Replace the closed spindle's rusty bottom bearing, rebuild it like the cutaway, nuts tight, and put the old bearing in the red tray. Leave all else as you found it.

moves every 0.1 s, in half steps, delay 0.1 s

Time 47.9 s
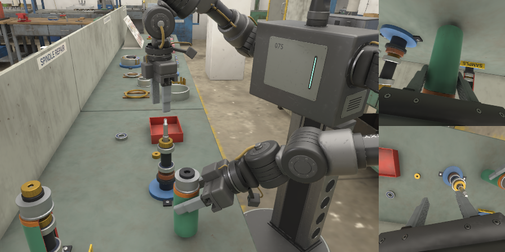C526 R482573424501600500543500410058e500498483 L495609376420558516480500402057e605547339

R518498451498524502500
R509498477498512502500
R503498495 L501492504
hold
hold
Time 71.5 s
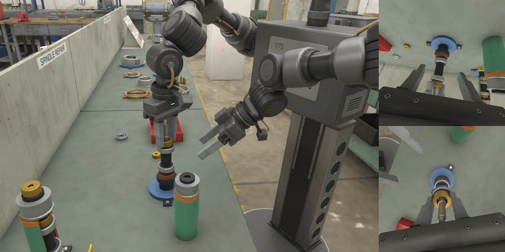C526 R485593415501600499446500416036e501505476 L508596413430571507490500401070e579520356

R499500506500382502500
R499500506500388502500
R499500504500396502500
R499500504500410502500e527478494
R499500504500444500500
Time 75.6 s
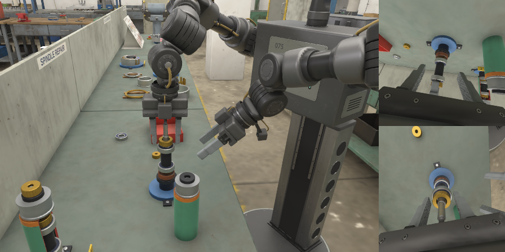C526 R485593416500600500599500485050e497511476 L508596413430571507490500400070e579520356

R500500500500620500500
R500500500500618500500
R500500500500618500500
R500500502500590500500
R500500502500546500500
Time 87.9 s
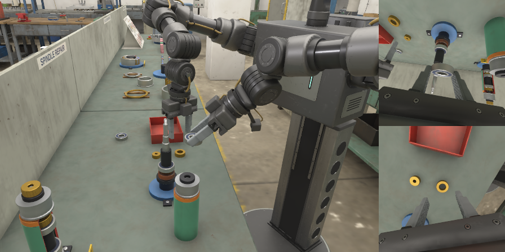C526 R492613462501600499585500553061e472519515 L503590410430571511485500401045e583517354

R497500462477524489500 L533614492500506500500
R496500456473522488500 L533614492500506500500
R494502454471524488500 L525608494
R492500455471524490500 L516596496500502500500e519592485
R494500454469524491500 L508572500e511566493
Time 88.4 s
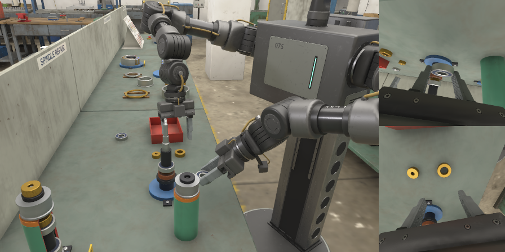C526 R491613452508597478595500532070e469525522 L510618408431571514480500402045e587544346

R492498455470524493500 L504546499e508542498
R491498453468524493500 L502522500e505520497
R491498453468524495500
R491498453468524495500
R492496455469524497500
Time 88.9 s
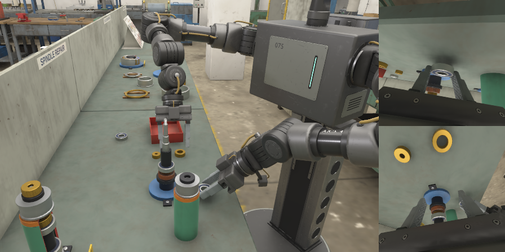C526 R489613440506587452599500511070e466534530 L510627408431571514480500402045e589554346

R490496455467524499500e496538517
R490496455467524501500
R489496453474520502500
R490496449482514500500
R491498432490508500500
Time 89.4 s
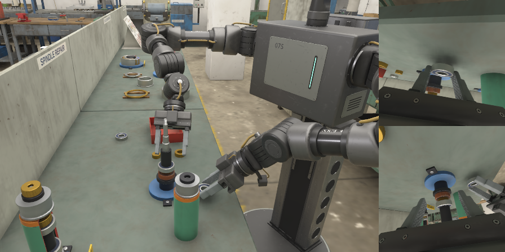C526 R486612427494572431600500491070e465545531 L510627408431571514480500402045e589553346

R493500424
R495500433
R498500453
R497500478
hold
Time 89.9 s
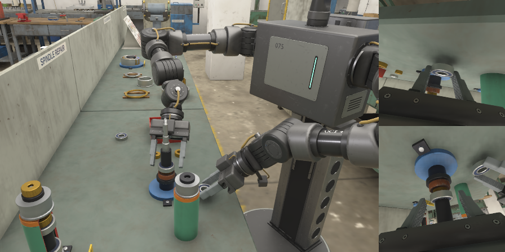C526 R485612413493571430599500490070e467547519 L510627408431571514480500402045e589553346

R500498502
hold
hold
L500508500
R500498500500500500460 L500516500
R500498500500500500460 L502518500
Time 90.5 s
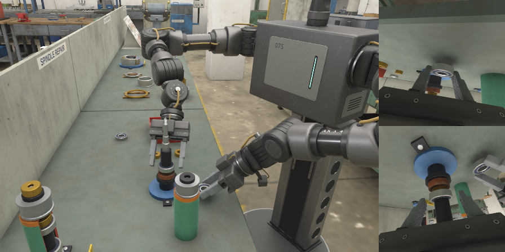C526 R485612414493571430599500490070e467547519 L510628408431571514480500402045e589555346

R500498500500498500460 L502514500500500500525
R500500500500498500460 L502508500
R500500500500500500460 L500504502
R500500500500502500490
R500500500500500500490
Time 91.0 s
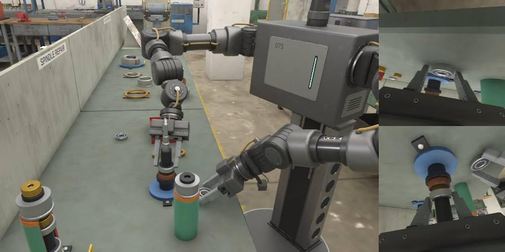C526 R485612413493571430600500490046e467547519 L511630408431571514480500402064e589557346

R500500500500500500490
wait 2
R500498502
R500492502498500500500
R502484502496500501500
R502474502e499478504
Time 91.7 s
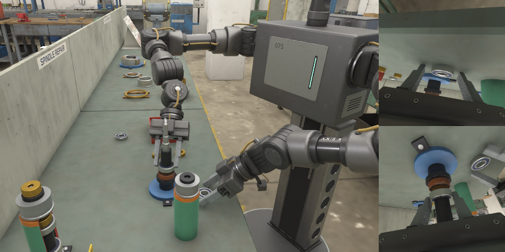C526 R485612414493571430600500490046e467547519 L510631408431571514480500402070e589557346

R502462502e499474504
R502448500498500500500e501466504
R502444500e501466504
R501436504
R501444506 L504498501
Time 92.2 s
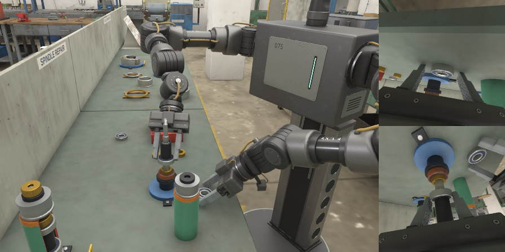C526 R485602414493570429599500490046e467540520 L510631408431571514480500402070e589557346

R501462504498500500500 L510490498
R503470503 L516476498500500500486
R503458505 L515452503500498500500
R503452505 L508436506498494502500
R503454503496500501500 L471440517498490500500e446438525
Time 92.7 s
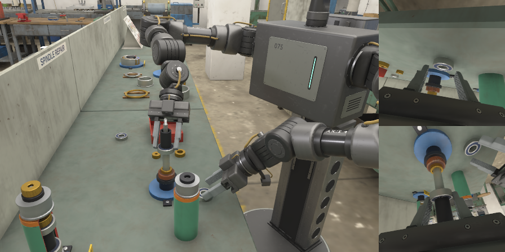C526 R485596414493571429600500490046e467536520 L513625408431571514481501402056e590553345

R503454503 L434454527500488500500e418440547
R501450504498500500500 L407464531500488500500
R501448506500500500500 L408476527500490500500
R501438504e511454495 L410480518
R500428498e514442499 L420494510
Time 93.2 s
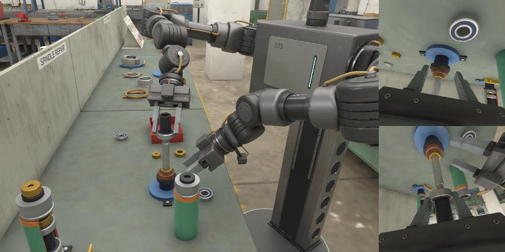C526 R485585414493570429600500490046e468529521 L495615414430571508490500401056e574541355

R496412501 L438498506
R487418513502504500500 L460498505
R459448538500516500500 L482498502
R435496558500528500500 L494498501
R432552561500534500500e487524544
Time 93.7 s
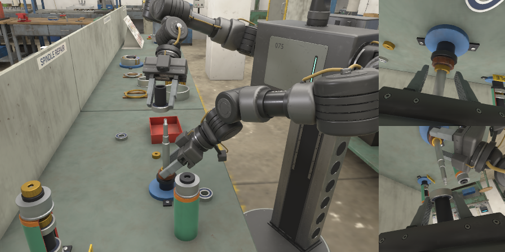C526 R479568418488570430599500483046e471517524 L483614415429571508490500401056e566542361

R444586550500534500500e486540522
R459606536500534500500e486552503
R468608530500532500500e487558495
R474612529500532500500
R472610529500532500500
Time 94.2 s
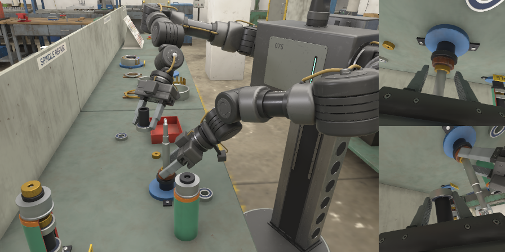C526 R467591429469571436590500456046e467527530 L483614415429570508490500401056e566542361

R472612529500532500500
R471608527500530500500e494568483
R479604523500524500500e497564488
R487592515500516500500e500558492
R496570509
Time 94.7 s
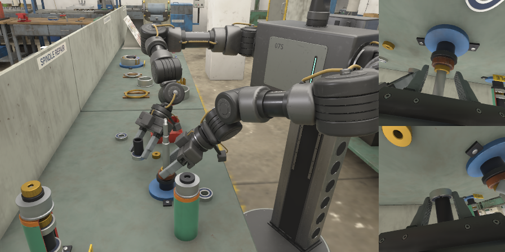C526 R460620435454571446576499434046e466547526 L483614415429570508490500401056e566542361

R499546504
R500520502
hold
hold
hold
hold
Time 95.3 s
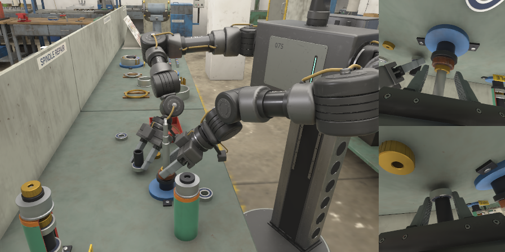C526 R460627436454571447575500434046e466552527 L483614415429570507490500401056e566542361

hold
R500504500 L500500500500500500460
R500512500 L500500500500500500460
R500516502 L500500500500500500460
R500514502500500502525
R500508500 L502498500500500500460
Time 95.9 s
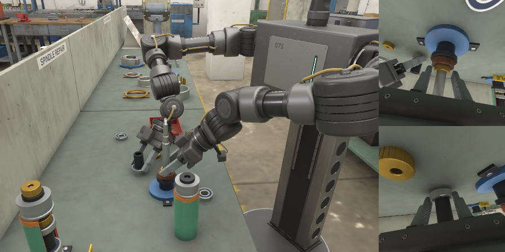C526 R460630436453571447575500434046e466554527 L483615415430571508490501401031e566542361

L502498500498500500469
hold
L502498500
L502486498
L502468498e500470502
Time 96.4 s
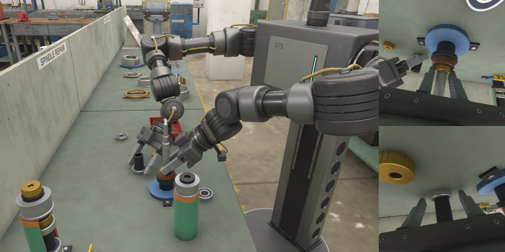C526 R460630436453571447575500434071e466555527 L483614415429570507490500401030e566541362

L502440500e503450503
R503498503 L502418500500498500500e504432507
R511494512 L502404498e510426506
R521488522 L502398500e514424507
R537478537 L502398500e518428506
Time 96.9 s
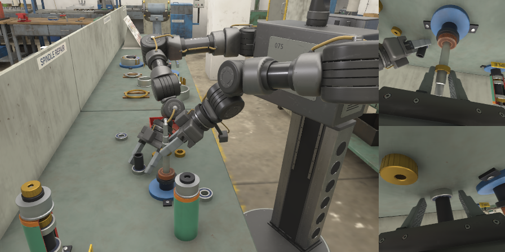C526 R462629438453570447575500434071e466554528 L483595415429571507490500400030e568526363

R547470545500500500485 L502398500e518432508
R548472532500490500500 L500398500e521432510
R543478507500480500500 L503404497e525436509
R536484486502470500500 L525422484e539448493
R535486472502464500500 L550450468e557468471
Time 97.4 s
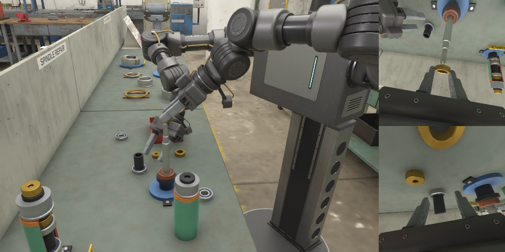C526 R472623443458570443581500441056e465551532 L484572415429570507490500400030e572512365

R536484461500462500500 L577478452e575486450
R540482458500460500500 L590498443e585502442
R538482461500460500500 L595510441e591510440
R535484463500460500500 L588510445e590514447
R530486462498462498500 L568508458e573512461
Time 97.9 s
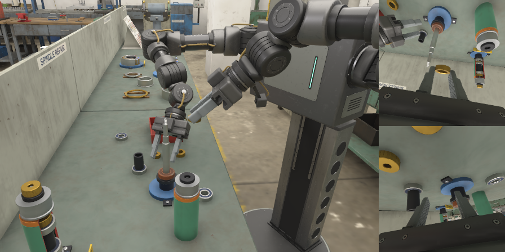C526 R481619434479571433596501471056e465551534 L504569402429570507490500400030e590509353

R526488459498466498500 L547506471
R516492445500478500500 L524504486
R508496435
R501498434500498500500e508494437
R498500447
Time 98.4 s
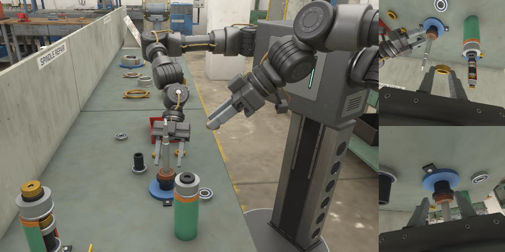C526 R485617421493571430599500490056e466550527 L512570397429570507490500400030e602511347

R498502464
R499504476
R499504488
hold
R500500500
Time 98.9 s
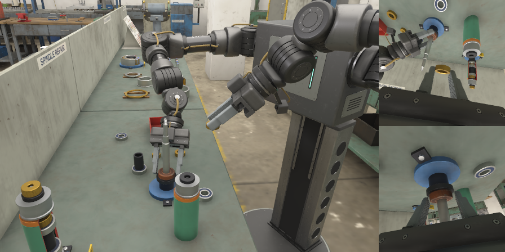C526 R485618414493571430599500490056e467551519 L512570397429570507490500400030e601511347

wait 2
R500500500500500500460
R500500500500500500460
R500500500500500500460
R500500500500500500460
R500500500500500500490
R500500500500500500490
R500498500500500500490
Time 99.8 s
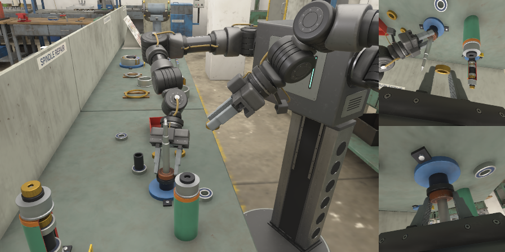C526 R485618413493571430599500490046e467551519 L512570397429570507490500400030e601511347

R500494502
R502490502498500500500
R502486502
R502484500497500495500
R502484498495500487500
R503484497499500488500
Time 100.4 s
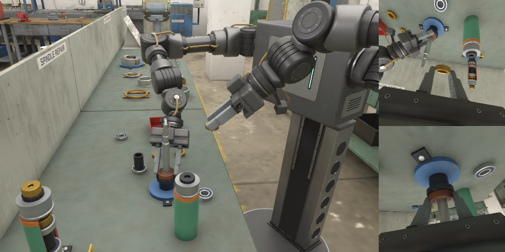C526 R484618414494571430599499490046e467551519 L511570397429571507490500400030e601511347

R506484501506500501500
R505484503505500513500
R503484505497500523500
R501482506488498517500
R498482502482498500500e493518534
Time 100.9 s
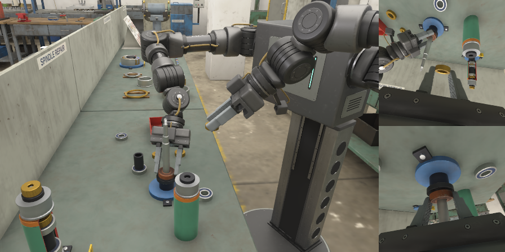C526 R485618414489572431599505490046e467549517 L511570397429571507490500400030e601511347

R500482500486500485500e493514532
R502482500497500478500e497500515
R504484499507500486500e502480491
R506484501513500501500e502464475
R505484503508502517500e504468474
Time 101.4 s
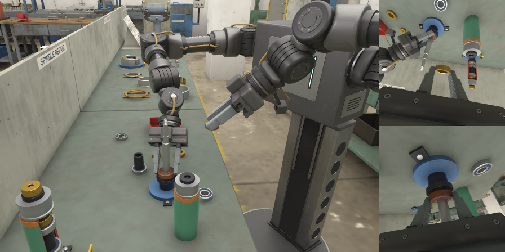C526 R485617413497572430599495490046e467551520 L511570397430571507490500400030e601511347

R503482505497500523500e501484494
R501482506485498516500
R498482502479498499500
R500482500484500485500
R502482500497500478500
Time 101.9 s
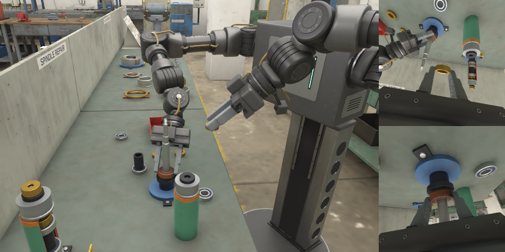C526 R484617413492568427600502491046e467550519 L511570397429571507490500400030e601511347

R504484499507500486500
R506484501513500501500
R505484503508502517500
R503482505498500525500
R501482506486500518500
